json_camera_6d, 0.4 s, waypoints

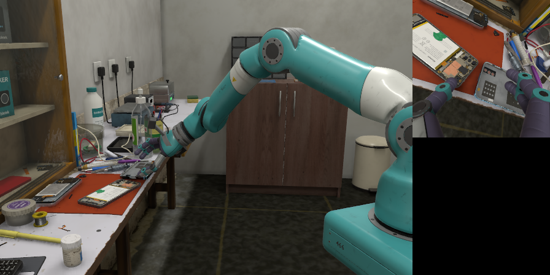R -169 67 1014, -80 54 25, -15 -59 79, 64, tips 0 -39 122, 10 39 123, -10 38 123. Camera 369, -1 -97 -25
{"arm": {"position": [-0.169, 0.067, 1.014], "rotation": [-0.579, -0.593, -0.559, -0.153, -0.594, 0.790], "gripper": 0.064, "thumb": [0.000, -0.039, 0.122], "index": [0.010, 0.039, 0.123], "middle": [-0.010, 0.038, 0.123]}}

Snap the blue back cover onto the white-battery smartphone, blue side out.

{"arm": {"position": [-0.159, 0.032, 1.030], "rotation": [-0.465, -0.323, -0.824, -0.353, -0.786, 0.507], "gripper": 0.051, "thumb": [0.000, -0.033, 0.122], "index": [0.010, 0.032, 0.123], "middle": [-0.010, 0.032, 0.123]}}
